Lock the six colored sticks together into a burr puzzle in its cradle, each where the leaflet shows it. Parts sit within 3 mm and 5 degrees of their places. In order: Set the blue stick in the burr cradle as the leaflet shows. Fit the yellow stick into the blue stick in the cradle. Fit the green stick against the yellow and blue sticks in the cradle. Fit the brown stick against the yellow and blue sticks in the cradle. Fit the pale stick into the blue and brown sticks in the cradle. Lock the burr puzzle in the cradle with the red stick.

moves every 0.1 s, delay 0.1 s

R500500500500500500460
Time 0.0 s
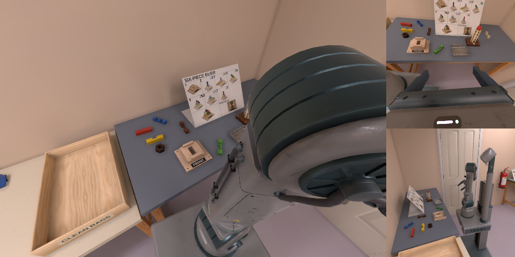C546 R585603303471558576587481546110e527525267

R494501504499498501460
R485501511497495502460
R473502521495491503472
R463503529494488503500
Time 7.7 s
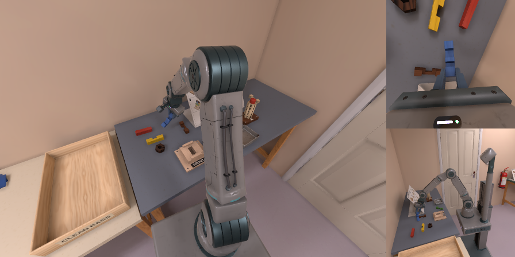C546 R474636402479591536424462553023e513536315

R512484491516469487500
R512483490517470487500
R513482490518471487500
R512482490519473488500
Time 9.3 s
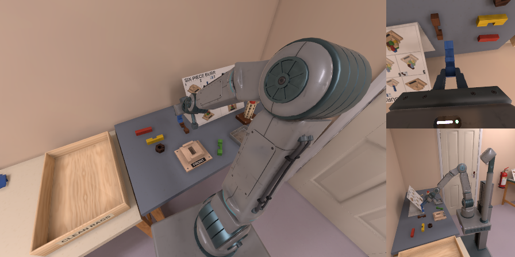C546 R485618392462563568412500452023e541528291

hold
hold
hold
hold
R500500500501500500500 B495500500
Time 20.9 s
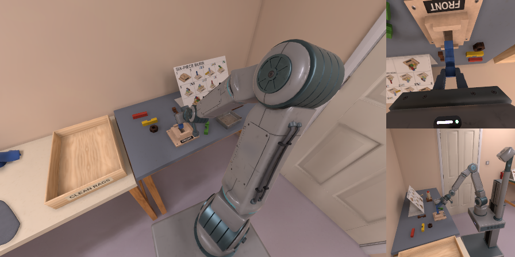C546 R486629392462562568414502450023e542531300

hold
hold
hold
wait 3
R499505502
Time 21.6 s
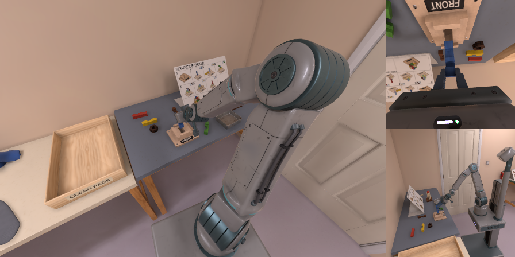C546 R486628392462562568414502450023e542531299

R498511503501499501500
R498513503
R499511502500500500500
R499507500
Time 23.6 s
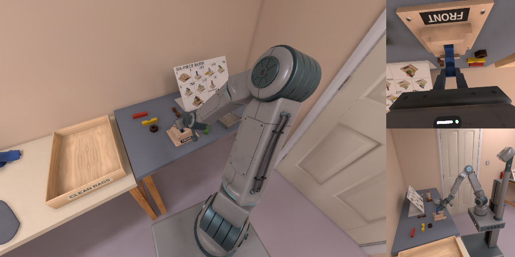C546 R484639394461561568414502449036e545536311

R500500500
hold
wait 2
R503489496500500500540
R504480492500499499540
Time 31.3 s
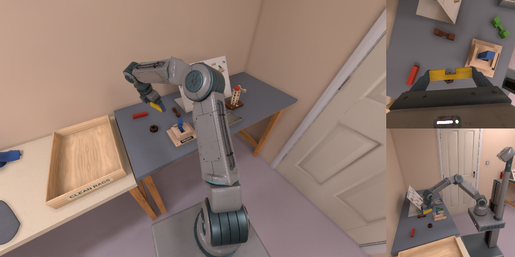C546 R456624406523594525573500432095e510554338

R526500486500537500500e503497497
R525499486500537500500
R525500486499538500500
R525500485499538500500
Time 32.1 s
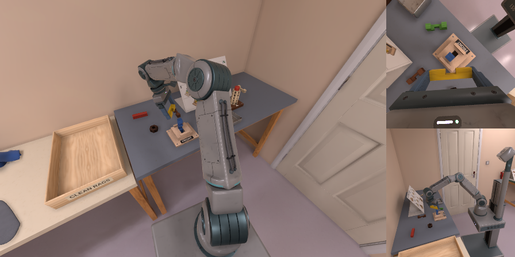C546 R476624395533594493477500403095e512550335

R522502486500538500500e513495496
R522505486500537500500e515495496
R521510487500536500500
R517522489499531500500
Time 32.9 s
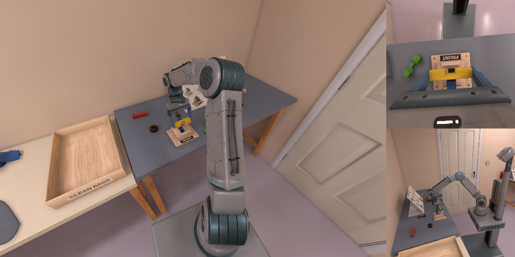C546 R489639386517594471414500450095e520548334

R500522500
R500510500
R500504500
hold
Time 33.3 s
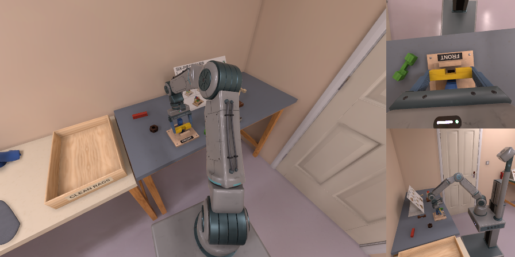C546 R489647386517594471414500450095e520552337

hold
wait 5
R499503501499500499500
R499507502
R499510502
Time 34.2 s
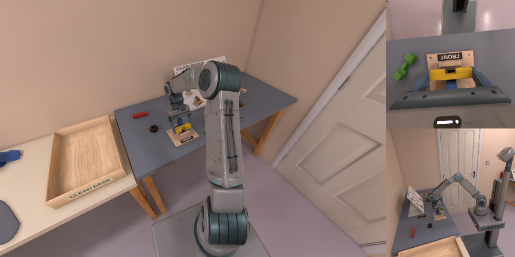C546 R489647386517594471414500450095e520552338

R500509502
R500507501
R499505502
R499503502
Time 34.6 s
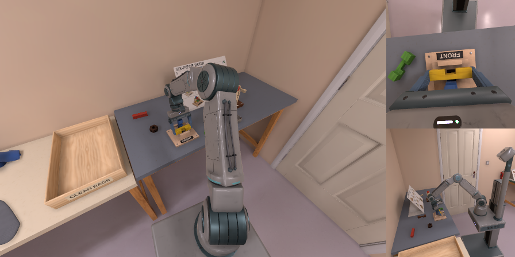C546 R489651387518594471414500449095e519554340

R498501503
R498501504
R498500504
R499500502
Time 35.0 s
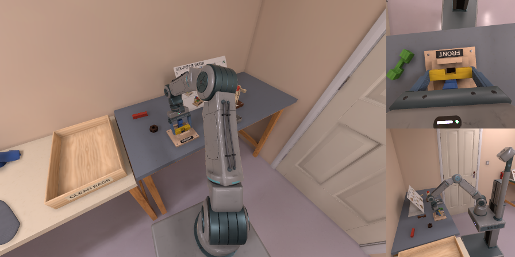C546 R488652388518594471414500449095e518555341

R499500501
hold
hold
hold
R499500502
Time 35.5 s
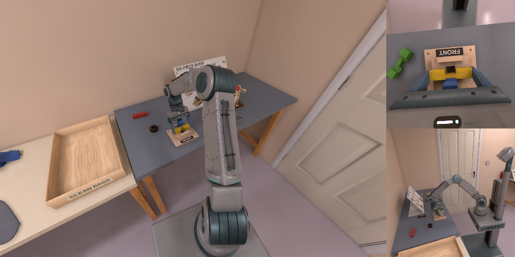C546 R488652389518594471414500449095e518556341

R498500504
R497500504
R498500503
R498500502
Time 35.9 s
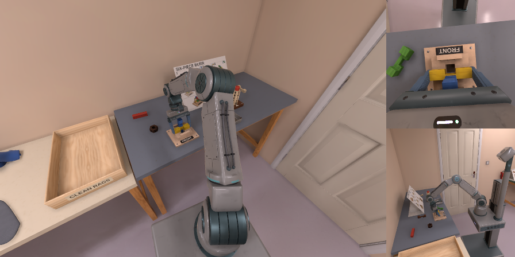C546 R487652390518594470414500449095e518557342

hold
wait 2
R501500500
R501500501
hold
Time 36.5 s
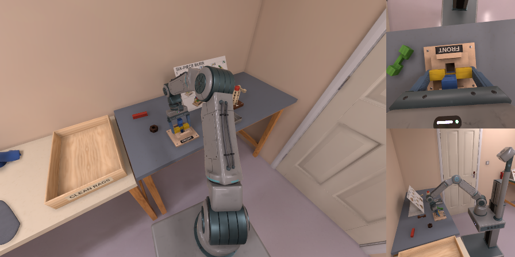C546 R487652390518594471414500449095e517557342

hold
hold
R500500500500500500515
hold
hold
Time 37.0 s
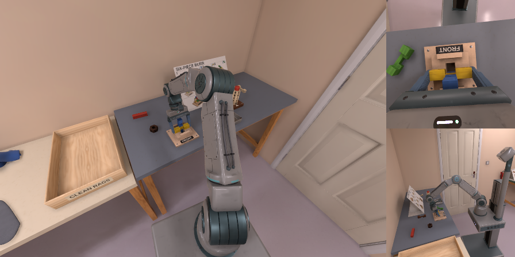C546 R487652391518594471414500449096e517557342

hold
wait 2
R499490501
R499479503501499500500e503494495
R501464506504495503500
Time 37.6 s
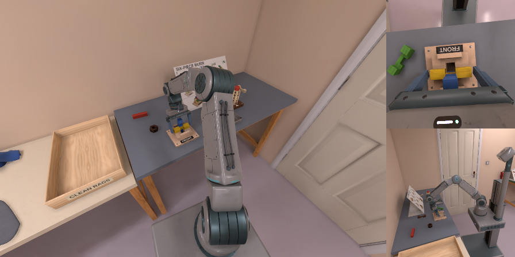C546 R487650391518594471414500449110e517557342

R506456508508490506500
R517451509513484510500
R528454509515480513500
R543466510516478515500
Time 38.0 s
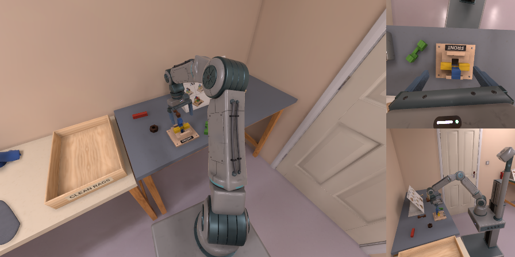C546 R491633394512598486423500436110e522548333

R552481511515478516500
R557494511513478518500
R556504510512478519500
R551518508510477519500e557510491
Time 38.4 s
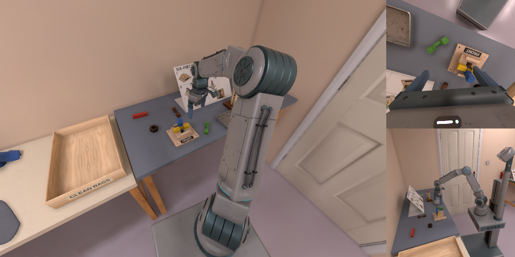C546 R511626398490599506446500416110e537538317

R542531506509478519500
R529537505507480518500
R517536502505484515500
R507528500503488511500
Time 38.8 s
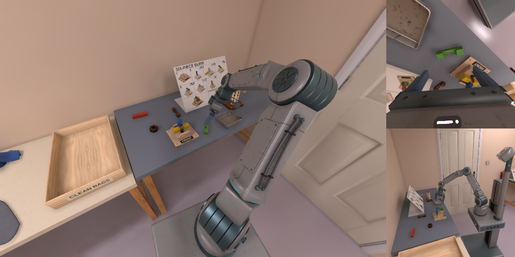C546 R525638400463592511473500404110e560545316

R504520500502493507500
R502510500501497504500
R501503500500499501500
hold
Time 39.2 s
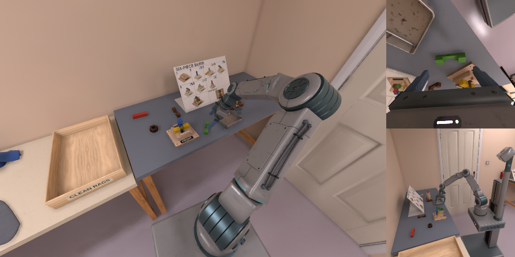C546 R527645400454588509481500402110e571553319

hold
hold
R498506500500500503500
R496513500501499506500
R496519500502499510500
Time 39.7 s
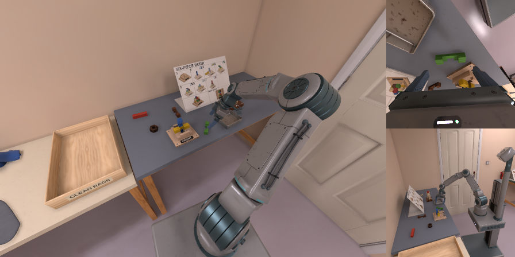C546 R527645400453588509482500402110e572554319

R495521500502499512500
R494523500502499513500
R494523501502499512500
R496519501501500510500
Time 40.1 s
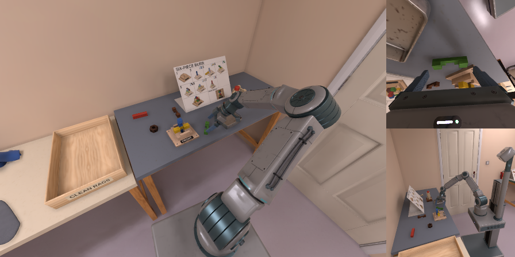C546 R525653400440580510484500401110e581564321

R497514500501500508500
R498510500501500505500
R499507500501500504500
R499503500
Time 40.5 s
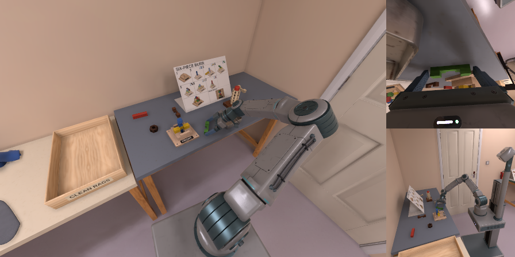C546 R524659400431572511484500401110e588574322

hold
hold
R500501500499500499460
R500501500499500499460
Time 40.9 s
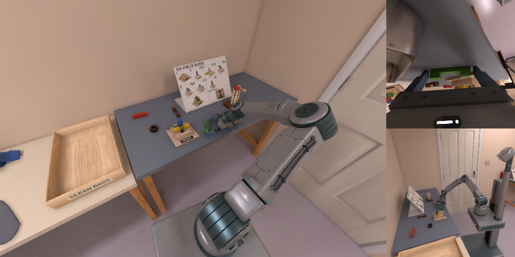C546 R523660400430570512484501401110e590576322

R500501499499500500460
R499501499500500500490
R500501499500500500490
R499501499499500500490
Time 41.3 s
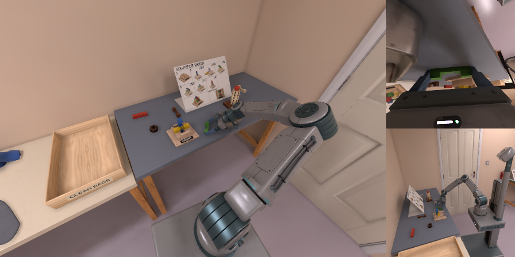C546 R523660401430570512484501401095e590576322

hold
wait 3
R500489499
R500476500
R500459501
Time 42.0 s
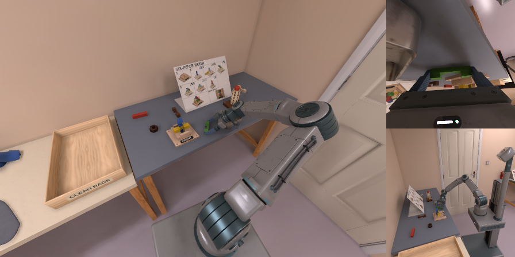C546 R523658400430570511484500401095e589575322

R500450500
R500440500500502499500
R499439500500505497500
R497452501498514491500
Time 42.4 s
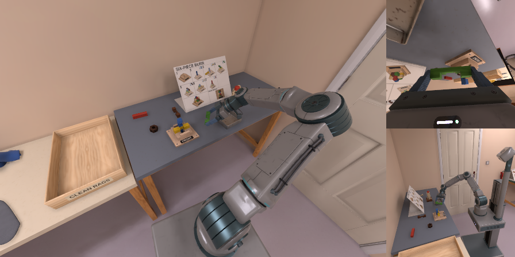C546 R523637400431571513482500402095e585564316

R494471501495524486500
R490486500492530482500
R487491498490531481500
R485495497489531482500
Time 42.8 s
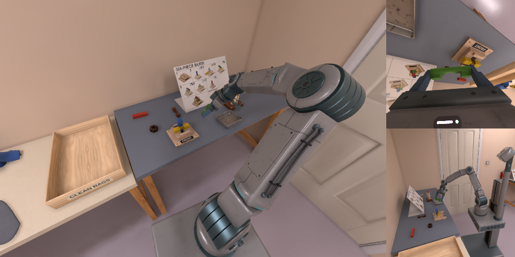C546 R521626400453585525451499413095e567544308

R484496495487532484500
R484499494485532486500
R483500493484532488500
R482502492482532489500
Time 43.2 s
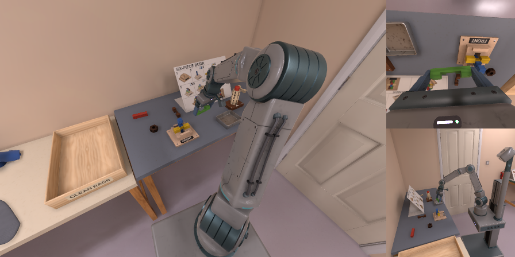C546 R515625398484596522418499442095e541533307

R481501491481532491500
R480501490480532493500e486513529
R479501490480532496500
R477501489479532498500
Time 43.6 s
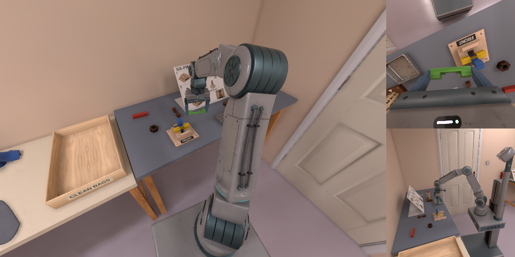C546 R507625395500600500401500483095e532536315

R476500490479532500500
R475500490479532503500
R475500491480532505500
R474500491481532508500
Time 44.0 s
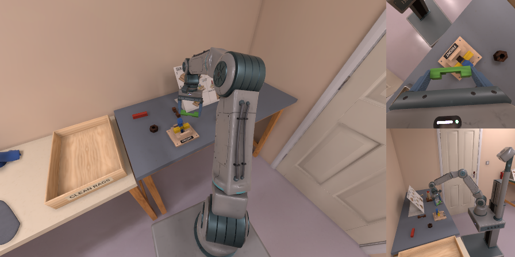C546 R497625391492596473404500528095e528543327

R473499492482531509500
R473500493483531511500
R473502495484532513500
R474508496486531515500
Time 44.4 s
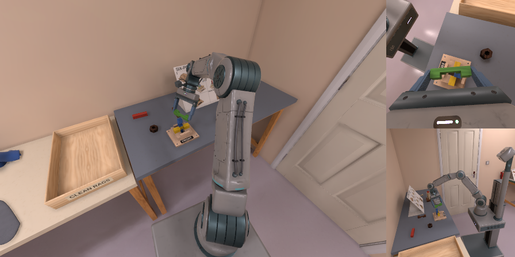C546 R486625388465584460425500566095e529547332

R477515497489528514500
R486527498494518509500
R494536499e510512512
R499534500500501501500e507513513
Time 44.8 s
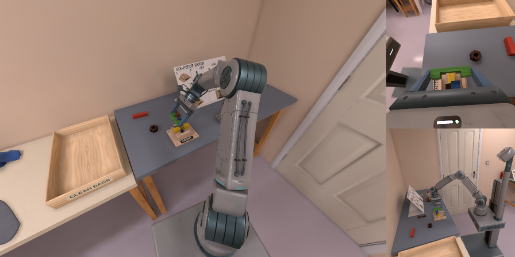C546 R479633387440572465450500586095e534549334

R500524500
R501511500
hold
R501500500
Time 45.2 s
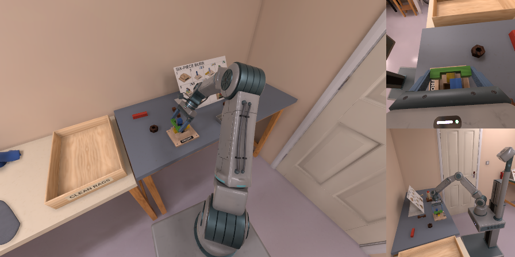C546 R479641387439572465450500586095e536553337

hold
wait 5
R502502502
R505504504499500501500
R508505504
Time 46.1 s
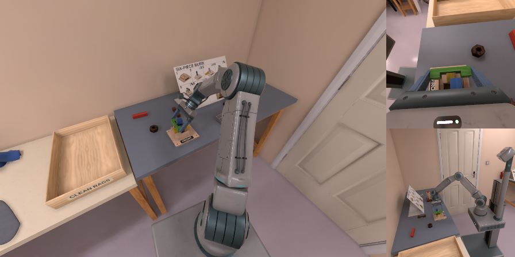C546 R479641387440572465450499586095e536553338

R508505503
R506504502
R503504501
R502504500
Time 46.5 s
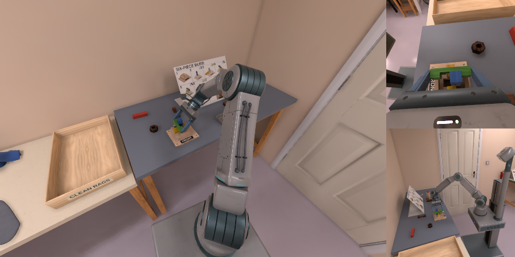C546 R482643389439571465450500586095e537555339

R501504499
R500503500
R500503500
R500503500
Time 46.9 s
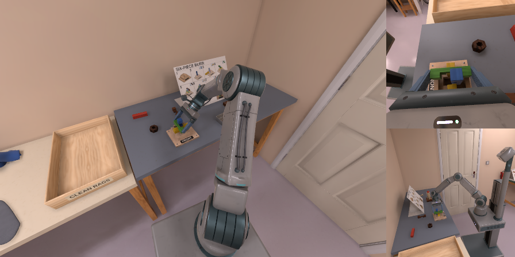C546 R482645389439571465450500586095e538556340

R500503500
hold
hold
hold
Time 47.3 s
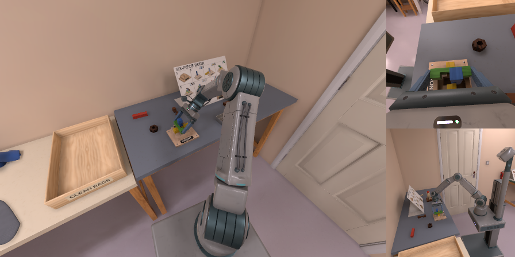C546 R482646389439571465450500586095e538556340

R500502499
R500504500
R501505500
R501503501
R501502500
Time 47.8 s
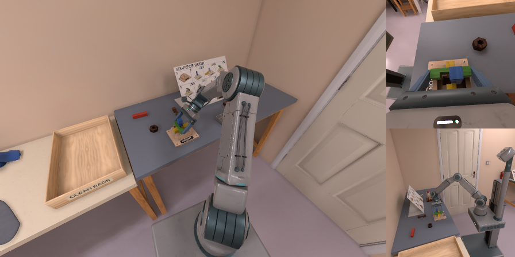C546 R482647389439571464450500586095e538557341

hold
hold
R500501500500500499515
hold
hold
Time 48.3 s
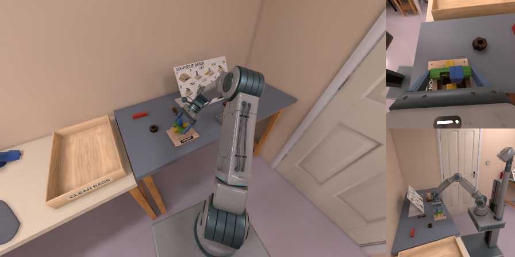C546 R483648389439571465450499586110e538557341

hold
hold
hold
R504490502
R508481505500498500500
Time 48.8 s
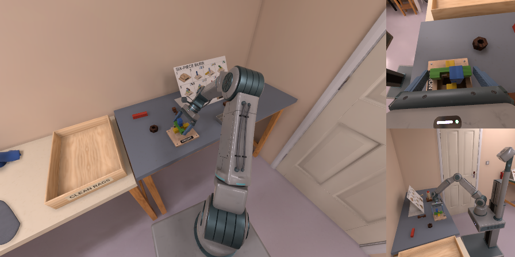C546 R482647389439571465449500586110e538557341

R509478508503492496500
R506484511506483491500
R501492513510475488500
R499499515513470487500
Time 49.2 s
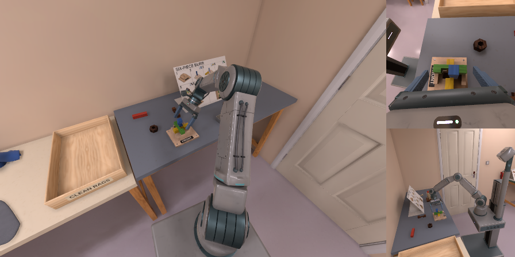C546 R486640393451577460437500578110e535555340

R498503516515468488500
R496503517515467490500
R496503518515467492500
R495502520515466494500
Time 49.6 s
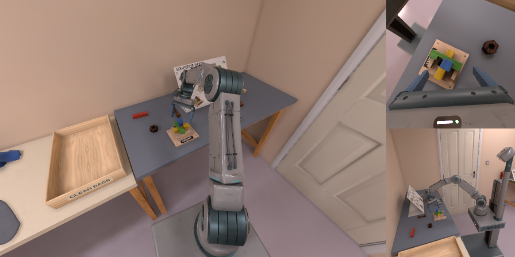C546 R485641399482591462410500543110e524558344

R494501520514466497500e487504503
R493501520513465499500e491505503
R493501521510464500500
R492501520508463501500
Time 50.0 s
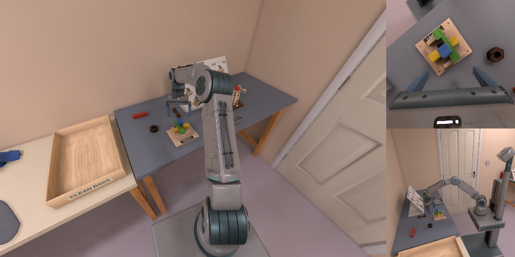C546 R483641407501597476400500496110e518560345

R492500520505463501500
R492501519503463501500
R491501519500463500500
R491501519499463499500
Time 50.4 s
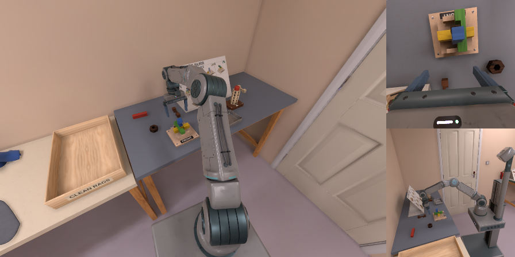C546 R479641415510598485415500447110e514565348

R493501519497463496500
R494501519496463494500
R493502519496464492500
R494502519496464490500
